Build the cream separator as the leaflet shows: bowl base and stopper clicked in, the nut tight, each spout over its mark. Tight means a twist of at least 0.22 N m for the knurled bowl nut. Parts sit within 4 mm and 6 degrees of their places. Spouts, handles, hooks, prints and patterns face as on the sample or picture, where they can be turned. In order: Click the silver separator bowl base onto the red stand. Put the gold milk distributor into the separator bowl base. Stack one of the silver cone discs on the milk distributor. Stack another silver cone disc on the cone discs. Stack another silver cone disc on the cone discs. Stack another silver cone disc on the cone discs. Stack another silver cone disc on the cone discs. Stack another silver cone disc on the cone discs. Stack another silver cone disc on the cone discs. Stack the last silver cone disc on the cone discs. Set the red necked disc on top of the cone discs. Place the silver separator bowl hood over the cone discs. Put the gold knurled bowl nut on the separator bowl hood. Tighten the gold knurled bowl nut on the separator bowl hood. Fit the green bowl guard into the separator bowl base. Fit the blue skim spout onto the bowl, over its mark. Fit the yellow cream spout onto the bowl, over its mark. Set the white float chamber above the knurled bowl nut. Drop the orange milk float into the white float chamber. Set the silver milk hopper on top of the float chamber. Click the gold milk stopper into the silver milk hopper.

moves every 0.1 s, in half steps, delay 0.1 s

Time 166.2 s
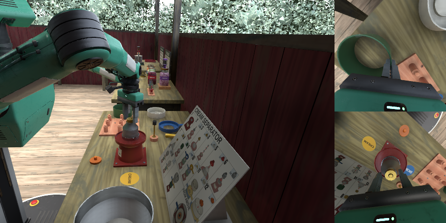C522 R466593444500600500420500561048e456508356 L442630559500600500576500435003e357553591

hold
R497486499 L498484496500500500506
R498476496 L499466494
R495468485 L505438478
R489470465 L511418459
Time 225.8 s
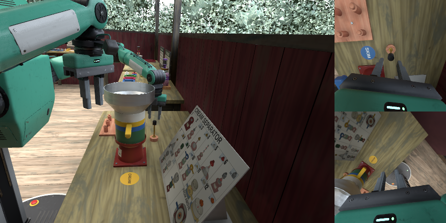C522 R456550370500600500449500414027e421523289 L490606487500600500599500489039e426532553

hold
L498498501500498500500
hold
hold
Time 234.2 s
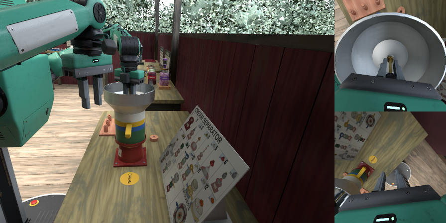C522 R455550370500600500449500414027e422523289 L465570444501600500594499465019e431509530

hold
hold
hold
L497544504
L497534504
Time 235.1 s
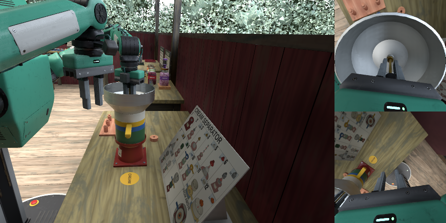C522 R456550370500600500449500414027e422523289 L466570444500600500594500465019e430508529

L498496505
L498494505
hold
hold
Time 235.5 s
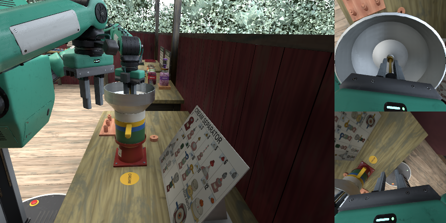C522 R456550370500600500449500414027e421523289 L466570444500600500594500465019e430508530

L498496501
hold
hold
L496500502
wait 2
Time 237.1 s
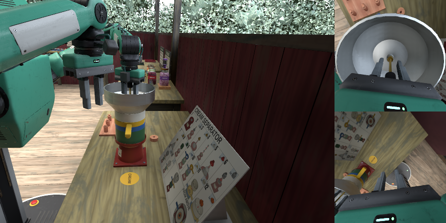C522 R456550370500600500449500414027e421523289 L466567444500600500594499465039e429507530

L498420501
L498414501
L496422504e484470490
L490438516
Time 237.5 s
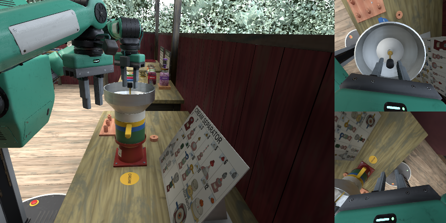C522 R456550370500600500449500414027e421523289 L466551444501600500594499465039e426501529

L481454534
L470468562
L459476583
R497498504 L452482597e447506582
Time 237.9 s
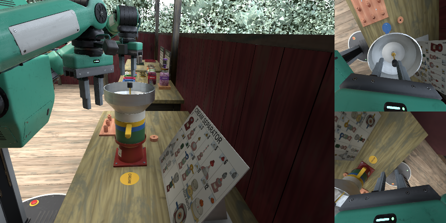C522 R456550370500600500449500414027e422523289 L460543455501600500594499465039e419500539

L450488598e444512581
L451496596501500502500e445520579
L455500589e446524571
L466502571
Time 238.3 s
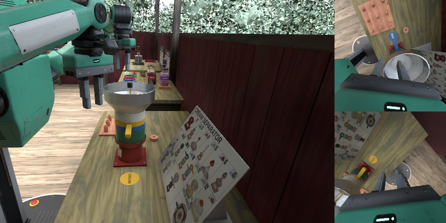C522 R456550371500600500449500414027e421523289 L451542475500600500594499465039e406503555

L476504550
L485506528
L491508513
L494506505
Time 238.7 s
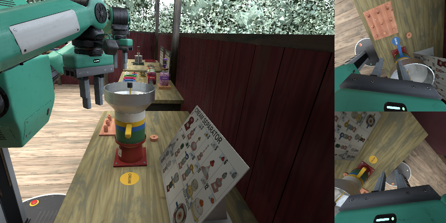C522 R456550371500600500449500414027e422523289 L447543482500600500594500465039e401506561

hold
L498498501
hold
hold
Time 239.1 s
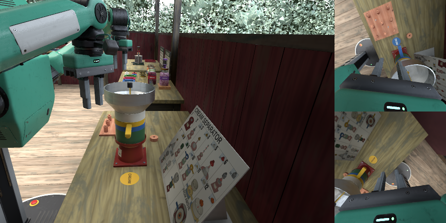C522 R456550371500600500449500414027e422523289 L447544483500600500594500465039e401506562

hold
hold
hold
hold
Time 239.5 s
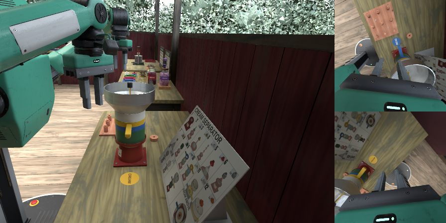C522 R456550371500600500449500414027e422523289 L447544483500600500594500465039e401506562

done
